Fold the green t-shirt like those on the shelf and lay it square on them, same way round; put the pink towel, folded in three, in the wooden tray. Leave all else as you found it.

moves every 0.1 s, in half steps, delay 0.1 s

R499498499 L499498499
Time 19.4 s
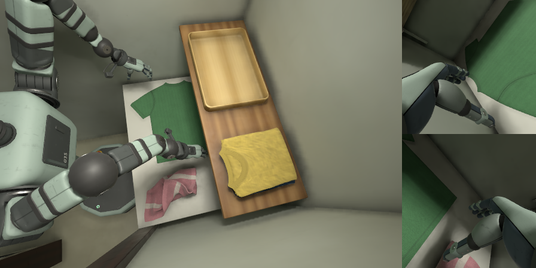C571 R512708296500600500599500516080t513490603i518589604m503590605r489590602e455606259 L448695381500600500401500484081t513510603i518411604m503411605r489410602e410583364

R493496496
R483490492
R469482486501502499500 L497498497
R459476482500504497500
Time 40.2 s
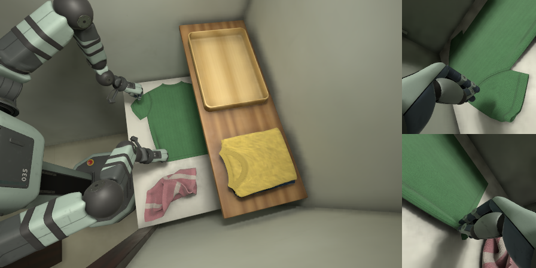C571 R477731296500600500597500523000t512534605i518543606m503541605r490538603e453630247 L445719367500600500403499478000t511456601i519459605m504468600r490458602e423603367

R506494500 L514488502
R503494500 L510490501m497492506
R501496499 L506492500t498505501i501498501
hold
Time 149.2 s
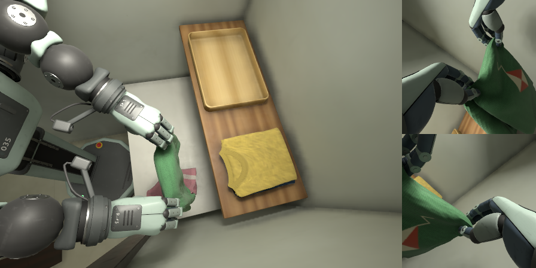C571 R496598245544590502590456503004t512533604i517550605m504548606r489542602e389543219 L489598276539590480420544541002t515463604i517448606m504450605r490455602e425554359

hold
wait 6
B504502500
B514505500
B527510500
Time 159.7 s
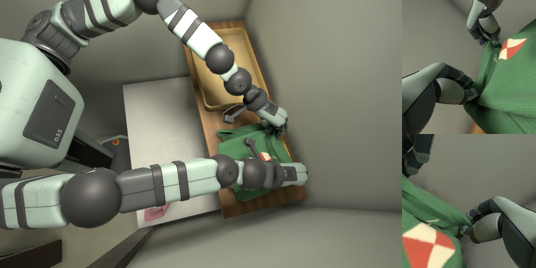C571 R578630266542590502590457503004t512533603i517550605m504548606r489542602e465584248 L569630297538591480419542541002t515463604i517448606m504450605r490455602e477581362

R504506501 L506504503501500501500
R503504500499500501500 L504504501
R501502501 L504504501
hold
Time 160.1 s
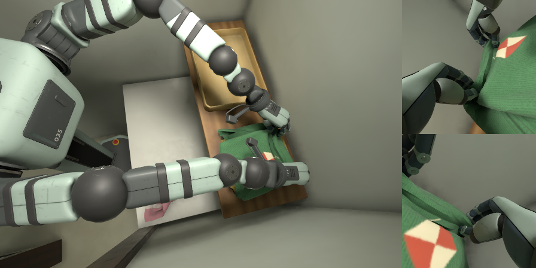C571 R580632267541591501591459504004t512533603i517550605m504548606r489542602e467589251 L571632297537591481419541541002t515463604i517448606m504450605r490455602e478583360

hold
R496500499
hold
hold
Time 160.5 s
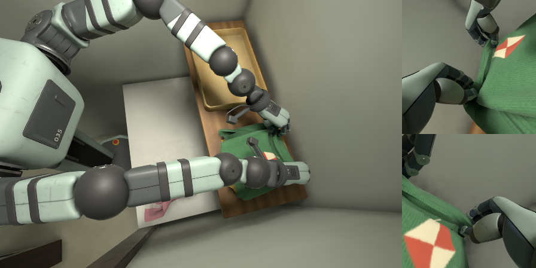C571 R580632267541591501591459504004t512533603i517550605m504548606r489542602e467589251 L571632297537591481419541541002t515463604i517448606m504450605r490455602e478583360

L497498500
R494500497
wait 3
R497502497 L500502500
R499506499501502499500 L504506501
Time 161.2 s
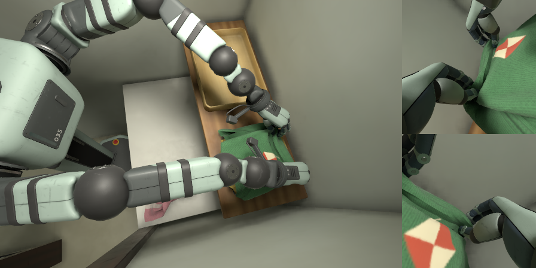C571 R580632267541591501591459504004t512533603i517550605m504548606r489542602e467589251 L571632297537591481419541541002t515463604i517447606m504450605r490455602e478583360

R500508500 L504508501
R500508500 L501508501499500499500
hold
L499502501
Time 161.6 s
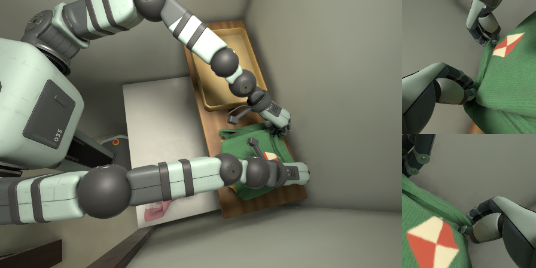C571 R581633267542591501591458503004t512533603i517551605m504548607r489542602e468591251 L572633298537591481419542541002t515463604i517447606m504450605r490455602e479584360

hold
hold
hold
Rt503516493i500490497m499491496r500501500 L500500500t500482492i500512496m500505498r500500499
R497500500501500499500t502505498i500497499m499499498r500508501 Lt498495497i500505498m500499499r500494501
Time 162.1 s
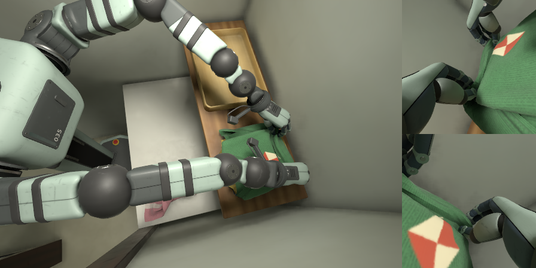C571 R581633267542591501591458503004t512533603i517551605m504548607r489542602e468591251 L572633298537591480419542541002t516463604i517447606m504450605r490455601e479585360

R499500499t501492501i501506500m499509499r500512501 L500500500t497511500i500496499m500492500r500492500
R499500499t501486501i501509500m500511499r500514500 L503498500t497518500i500493500m500490500r500488501
R499500499t501484501i501509500m500512499 Lt497520500i501492500m500490500r500491500
R499498499500500497500t500486500i500506500r500508499 L500498500500500497500t497518500m500495500r500491500
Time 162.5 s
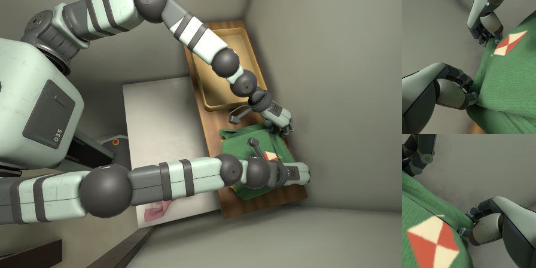C571 R582633267542591502591458502021t513525604i518559605m503558605r489556602e468592252 L573633298537591480419542541020t514474604i517441605m504441605r490444602e479585359

R497498500t500487500i500502500m500503500 Lt498515500i500498500r500495500
Rt500489501 L497500503t498513500
R494500500t500490501i500499500 L499502501t498512500
Lt499506501r500501500
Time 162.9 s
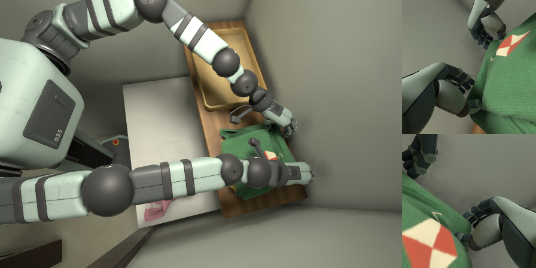C571 R582633267544590502590456503031t513517604i518561605m503561605r489560602e468593252 L574633298539590480420543541032t513483603i517439605m504439605r490439602e479585359

R496502499t500493501 Lt500494500i500504499m500501500r500504500
Lt501485498i500508498m500504499r500505500
R494504500 Lt502479495i500511497m500506498
Rt500495501 Lt502483496m500505499
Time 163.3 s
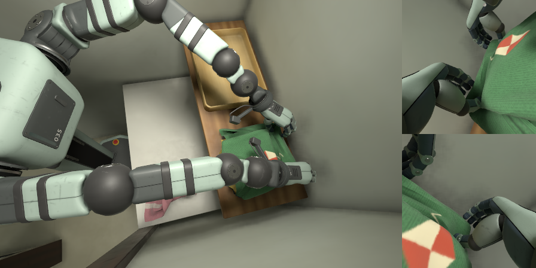C571 R582632267544590502590456502032t513516604i518560605m503561605r489560602e468594252 L574633298538590481420543541020t513475602i517444604m504441604r490443602e479585359

L500498500t501494499i500504500r500502500
Rt500496501 Lt500502502i500500501m500501501r500503500
Rt500496501 Lt499505503r500504500
Rt500496501 Lt499506503i500500501r500504500
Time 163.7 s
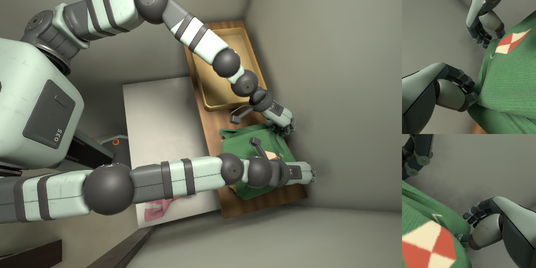C571 R582633267543590502590457503031t512517604i518560605m503561605r489560602e468594252 L574633298538590480420543541009t514467602i517448604m504445604r490447602e479585359

R493502499t500496501 L496496499t499505502i500499501r500503500
R494496497499500499500 L496490499500502497500r500503500
R493488496t500497501 L497480500t500503501m500501501
R490476496500500497500 L494472500499500499500
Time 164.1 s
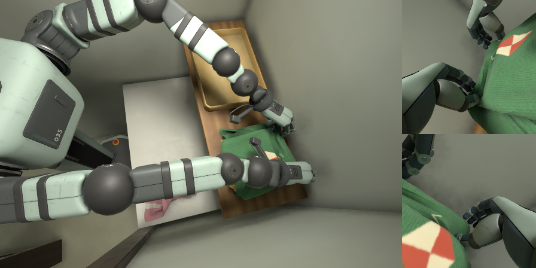C571 R582632267544590501590456503032t512516605i518560605m503561605r489560602e468593252 L574631298539590480420544542013t513472604i517447605m504445605r490450602e479584359

R486466495t500499500 L489462501
R481456494500500497500t500502499 L484454499500500497500t500503500i500498500m499500500r500496500
R478452491t500503499 L479452497t500507500i500495500m500496500r500493500
R475460491500500500500t500503499 L479460497500500500500t500508500i500493500m500494500r500493500
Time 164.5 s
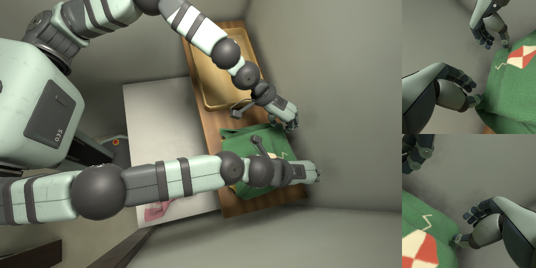C571 R580623266545589501589455503032t512516605i518560605m503561605r489560602e465585250 L572622298540589479421545541018t513475604i517445605m503445605r490448602e476579361

R484480494 L486478498r500492500
Lr500494500
R499502499
hold
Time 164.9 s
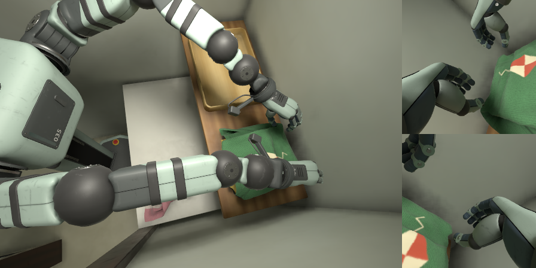C571 R579621265545589501589455503030t512518604i518560605m503561605r489560602e464582249 L570620298540589479421545541029t513481604i517440605m504440605r490440602e475578361

hold
hold
R487492496500500500500 L489492498501500501500
R481488494500500503500 L481488497
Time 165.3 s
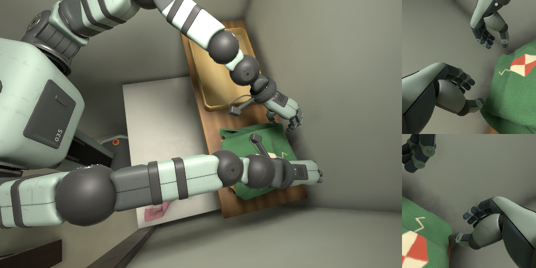C571 R578621265545589501589455503030t512518604i518560605m503561605r489560602e464581249 L570620298539590480420544541029t513481604i517440605m504440605r490439602e475577361

R475482491500500506500 L476484494502500504500
R468478490500500506500 L470478495503500505500
R462470488499500507500 L461474492505500507500
R457468485500500508500 L456472493503498508500
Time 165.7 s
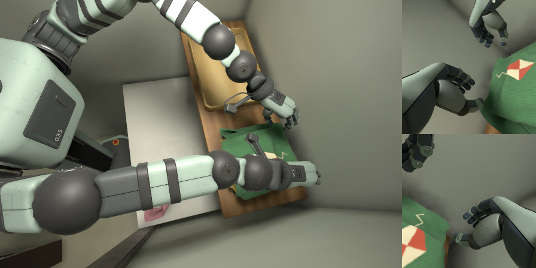C571 R573616264541591501591459503030t512518604i518560605m503561605r489560602e460573247 L564615297536592482419540542029t513481604i517440605m504440605r490439602e472572362

R454470486501500511500 L451472491503500508500
R451474486501500511500 L450476490505500510500
R450482487499500510500 L450482490506500508500
R450488484499500510500 L447488490506498508500
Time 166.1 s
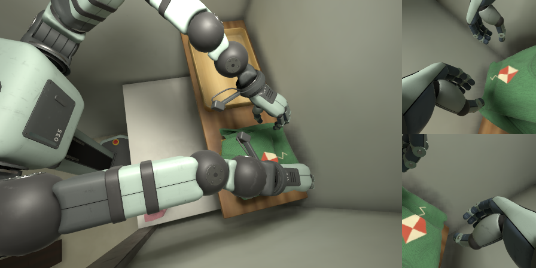C571 R562611261533594501594467503030t512518604i518560605m503561605r489560602e453564243 L554611295530594485416534543029t513481604i517440605m504440605r490439602e468566362

R448494486499500510500 L446494492505498510500
R447496485499500510500 L447498490505498510500
R447498487501500511500 L447498490503496508500
R447498487502500510500 L446498489503496508500
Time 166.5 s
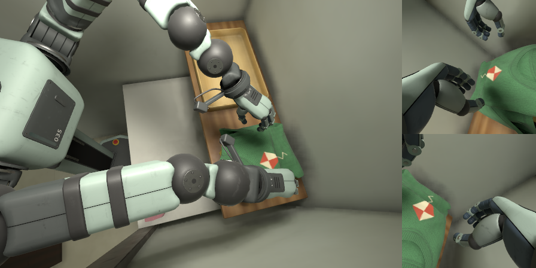C571 R551610258526596501596474503030t512518604i518560605m503561605r489560602e446557239 L542610293524596488413527542029t513481604i517440605m504440605r490439602e463561362

R447500487500500508500 L444500490503496508500e490490496
R447500487498500509500 L446500492505496510500
R447500487499500510500 L446500492505498510500
R448500489500500508500 L447500490505498507500
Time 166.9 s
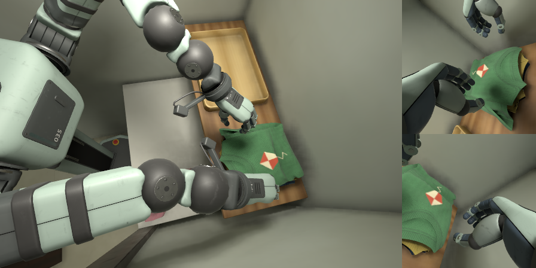C571 R540610255520598501598480503030t512518604i518560605m503561605r489560602e438551236 L531610292518598492411519541029t513481604i517440605m504440605r490439602e460558362

R453502490499500507500 L454500491503496505500
R460500491499500507500 L460500494503498505500
R470500495500500506500 L469500496502498504500
R479500497 L479500497502498504500
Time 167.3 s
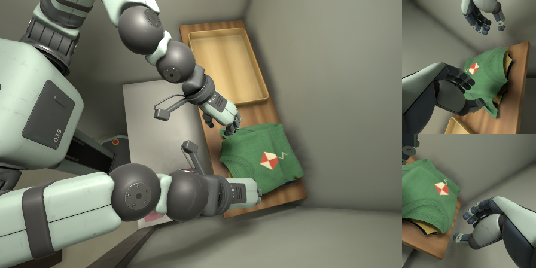C571 R532611253515599501599485503030t512518604i518560605m503561605r489560602e433548233 L522611290514599494409515539029t513481604i517440605m504440605r490439602e457555361

R489500498500500503500 L490500499
hold
hold
hold
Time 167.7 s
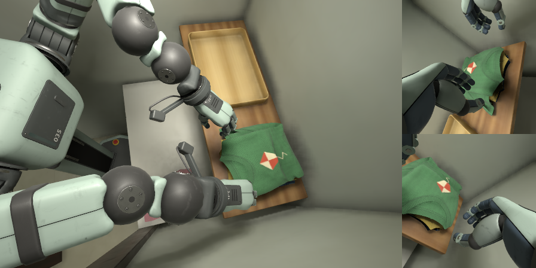C571 R530611253514599501599486503030t512518604i518560605m503561605r489560602e432548233 L521611290513599495409514539029t513481604i517440605m504440605r490439602e457555360

hold
R496498502
R497498503
R497496503
hold
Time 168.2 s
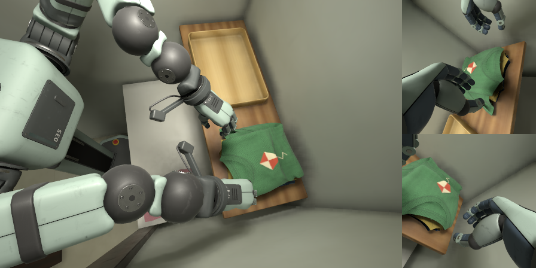C571 R530611253514599501599486503030t512518604i518560605m503561605r489560602e432548233 L521611290513599495409514539029t513481604i517440605m504440605r490439602e457555360

hold
hold
R492500503500500497500r500499500 L497500503499504499500t500501501i500499501m500499500r500499500
R489504506500500492500t501506499i500497500m500498500 L496500507499508499500
R482506511499500489500t500501500i500499500 L496500513499510499500i500499500
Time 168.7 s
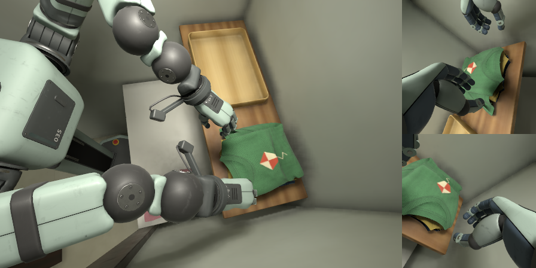C571 R530611254515599501599485503030t512518604i518560605m503561605r489560602e431548233 L521611290513599494409514540029t513482604i517440605m504440605r490439602e457555361

R477506514501500487500t500504500i500498500 L499502516499514499500
R473510516502500483500t501511498i500494499m500496499 L502504518499518499500
R473514519502498480500t500499500i500500501m500499500 L504506520500522500500
R474516517502498480500i500501500 L502508518499522499500
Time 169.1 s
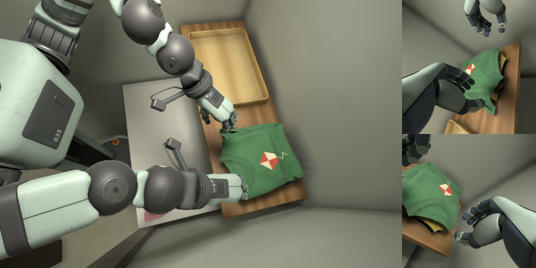C571 R526613256525597501597475503022t513523604i518557605m503558605r489560602e427546232 L522612293513599492414515549031t513482605i518439605m504439605r490438602e457557367

R476516518502500480500t499494501 L504510520499522499500
R477518520499500480500 L505510518499522499500
R480520520499498480500 L507510517499522499500
R483520519500498479500e516504506 L507512517499522499500
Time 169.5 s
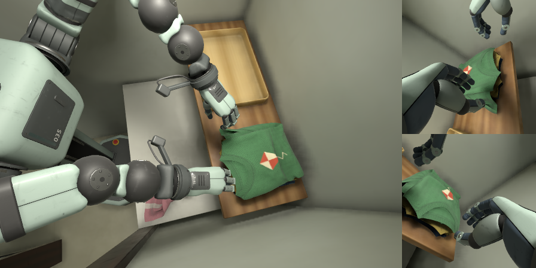C571 R521617261541591502591459504025t513520604i518558605m503558605r489560602e425545233 L523614298512599489425517564031t513482605i518439605m504439605r490438602e459562376

R487522521502500480500 L506512514499522499500
R490524520502500480500 L509516511499522499500
R491524519502500477500 L509516511497522497500
R493524520502500477500 L511518512497522497500e516530515
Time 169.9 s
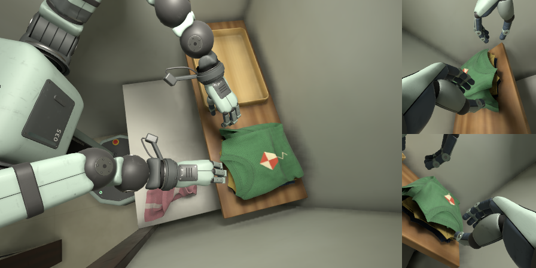C571 R520622266555584503583445504025t513520604i518558605m503558605r489560602e431546238 L526618300511598486437518576031t513482605i518439605m504439605r490438602e461567381

R493524520502500477500 L511520512499522499500e519532512
R491526519502502477500 L512524511499522499500e519528506
R491528519500502479500 L512526508499522499500
R492526515499500480500e556546558 L512524508499520499500
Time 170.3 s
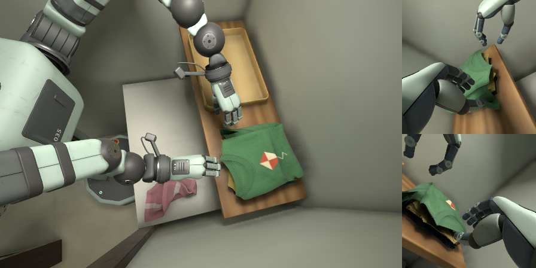C571 R519627270568573503573432503025t513520604i518558605m503558605r489560602e439551251 L529623303510598483451520585031t513482605i518439605m504439605r490438602e464573383

R492520515500500482500e556552542 L510520507499516499500
R493516510502500486500e549550535 L506516503499512499500
R495510506501500490500 L501510499500508500500
R495504503 L499504499500504500500
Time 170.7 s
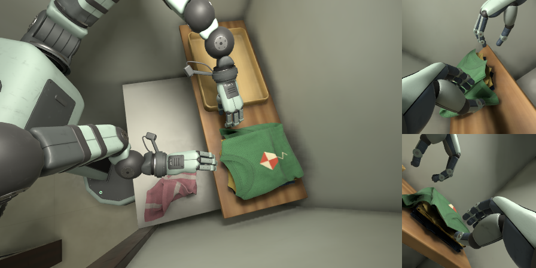C571 R518631273575566503566425503025t513520604i518558605m503558605r489559602e447559258 L531627305509598481461521589031t513482605i518439605m504439605r490438602e466575383

L497500497
hold
hold
hold
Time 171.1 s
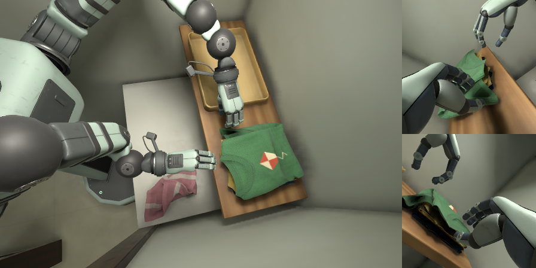C571 R518632274577564503564423504025t513520604i518558605m503558605r489559602e449562260 L531627305508598480462521590031t513482605i518439605m504439605r490438602e467576383

hold
R498500496 L497498497
R497502495 L497498495
hold
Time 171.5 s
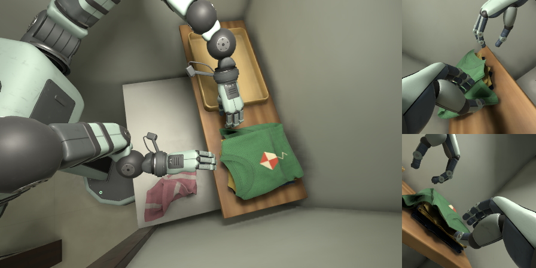C571 R519632273577564503564423503025t513520604i518558605m503558605r489559602e450562260 L531628304508598480462521590031t513482605i518439605m504439605r490438602e467576383

hold
hold
Rt500498500i500502500m500502500r500501500 Lt500497500i500501500m500502500r500501500
R496502499t500497500i500503500m500504500r500503500 L496500499t500497499m500501500r500503500
R497504500t500497500 L497504497500502500500t500490498i500504499m500502499
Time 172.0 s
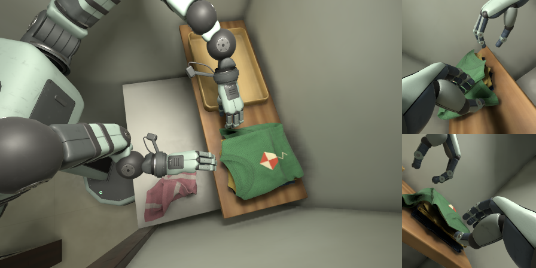C571 R519632273577564503564423503028t512519604i518560605m503560605r489560602e450562260 L531628304508598480462521590028t513481605i518439605m504440605r490439602e467576383

R499506499 L500506497499506499500t500499500i500502500m500502500
R500508500 L500508497497506500500t500497500
R500510500 L500510497497506500500t501492498i500504499m500503499
R500510500 L500510497499508499500t500502500i500501500m499500500
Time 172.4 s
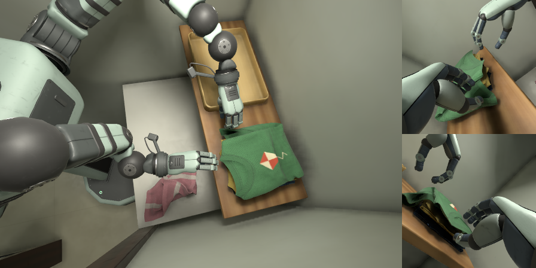C571 R519634274577564503564423503031t512517604i518561605m503562605r489562602e451564261 L532630304507597479466523591021t513475604i517442605m504442605r490441602e468578383

R501508499 L500510497499508499500m500499500
R501508499 L498510496499506499500t499507501m500499501
R500508500 L498510496499506499500
R500506500 L497510497499506499500
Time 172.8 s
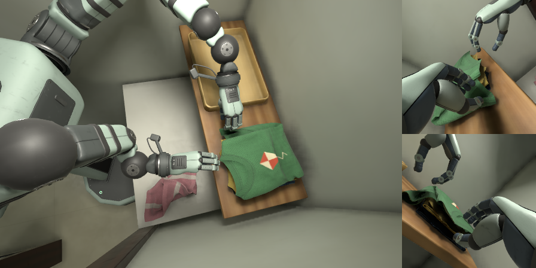C571 R521636274577564503564423503031t512517604i518561605m503562605r489562602e452565261 L532632303507597477471524593024t513478604i518442605m503442605r490441602e469579383

R501506501 L499510499497506500500
R501506501 L499508499497506500500
R501506501e509504487 L498510496499508499500
R503504500503498500500e509504481 L498510496499508499500
